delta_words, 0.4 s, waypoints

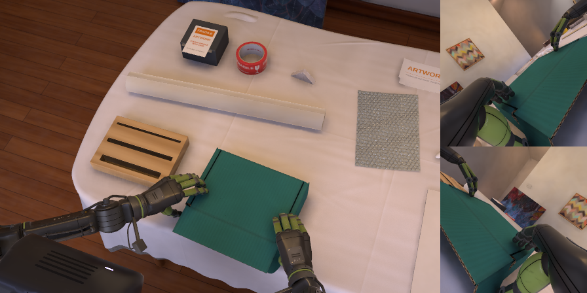R 66 1287 527, -9 82 57, -13 -57 81, 84, tips 15 -3 124, 21 97 125, 4 97 126, -13 97 122, -27 96 106. L -162 1286 638, 51 82 27, -71 58 -40, 84, tips 16 2 125, 21 -97 125, 4 -97 126, -13 -97 122, -28 -98 106. Base. Camera 1353, -6 85 53, 100 7 0

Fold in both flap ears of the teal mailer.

R left 2 up 10 near 4 tipnear 12 cw 1 tipright 2 close 1t499500500i499500500m500501500r500500500l499501500 L left 2 up 10 near 4 tipnear 6 tipleft 11 open 1t500500500i501501500m500500500r500501500l500500500 B500500500
